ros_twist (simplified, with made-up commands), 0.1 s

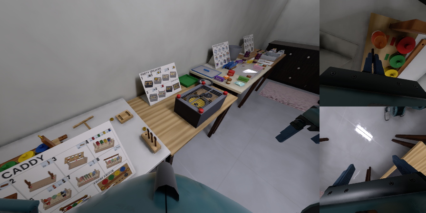R 325 -462 283, 0 0 -100, 0 100 0, 110. L 181 632 121, 0 0 -100, 64 77 0, 6. Base. Camera 113 3 608, 74 3 -67, 4 -100 0

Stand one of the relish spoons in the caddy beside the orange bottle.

right_twist: {linear: {x: 0.000, y: 0.000, z: 0.000}, angular: {x: 0.00, y: 0.00, z: 0.00}}
right_gripper: {position: 0.110}
left_twist: {linear: {x: 0.000, y: 0.001, z: -0.010}, angular: {x: 0.00, y: 0.00, z: 0.00}}
left_gripper: {position: 0.000}
cmd_vel: {linear: {x: 0.000, y: 0.000}, angular: {z: 0.00}}
